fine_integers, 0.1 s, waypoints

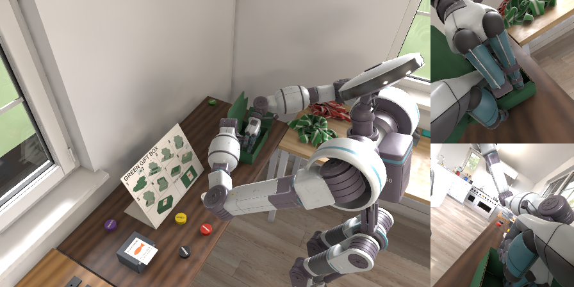R 567 -103 90, -11 45 -88, -18 87 47, 0, tips 30 54 100, 26 60 154, 8 54 93. L 632 -79 25, -6 24 -97, -20 95 25, 4, tips 22 -44 152, 31 -68 152, 7 -70 151. Base. Camera -73 1025 1361, 44 -57 -69, -79 -62 1
56709,-10327,9044,3159,-29734,-7350,0,2958,5402,9998,2575,5992,15372,808,5427,9313,63212,-7947,2500,3220,-30679,-3889,426,2202,-4445,15156,3069,-6826,15168,661,-6995,15124,0,0,0

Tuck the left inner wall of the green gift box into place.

56772,-10352,7423,2866,-29720,-7286,0,3034,5451,10031,2547,5946,15346,829,5424,9337,63236,-7838,1457,3143,-30678,-3747,0,2446,-7064,14114,2950,-5581,14667,668,-6707,14983,19,-44,-3
